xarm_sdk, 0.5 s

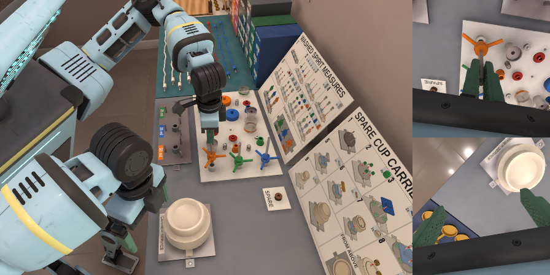R 497 -22 237, 0 0 -100, 0 100 0, 110. L 485 314 152, 0 0 -100, -41 91 0, 7. Base. Camera 737 -219 755, -31 63 -71, 91 41 -4
right.set_servo_cartesian([496.9, -21.9, 237.0, 180.0, 0.0, 180.0])
right.set_gripper_position(850)
left.set_servo_cartesian([485.2, 313.8, 151.6, 179.8, -0.1, -155.5])
left.set_gripper_position(56)
base.move(0.0, 0.0, 0.0)

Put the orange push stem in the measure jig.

right.set_servo_cartesian([496.7, -22.0, 237.1, 180.0, 0.0, 180.0])
left.set_servo_cartesian([429.8, 321.9, 199.8, 179.8, -0.2, -155.5])
left.set_gripper_position(1)
